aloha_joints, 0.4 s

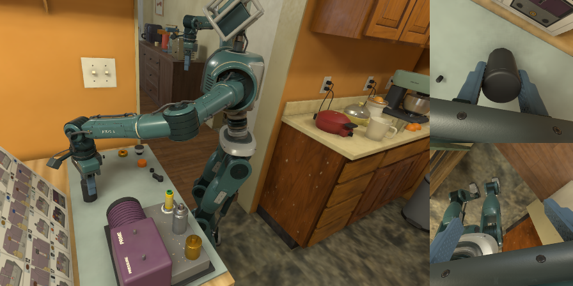R joints -1 123 35 136 -44 86 -125, 252 -243 345, 0 0 -100, 0 -100 0, 110. L joints 78 64 -94 76 88 -75 56, 489 452 61, 0 0 -100, 69 -73 0, 41. Torso joints 464. Base. Camera 157 1067 604, -8 -88 -47, -99 1 13
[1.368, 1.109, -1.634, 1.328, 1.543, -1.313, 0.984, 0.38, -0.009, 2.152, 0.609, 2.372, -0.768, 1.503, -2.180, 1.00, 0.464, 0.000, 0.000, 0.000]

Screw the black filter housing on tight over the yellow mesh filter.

[1.459, 1.253, -1.576, 1.510, 1.544, -1.457, 1.034, 0.29, -0.008, 2.153, 0.610, 2.373, -0.767, 1.503, -2.179, 1.00, 0.465, 0.000, 0.000, 0.000]
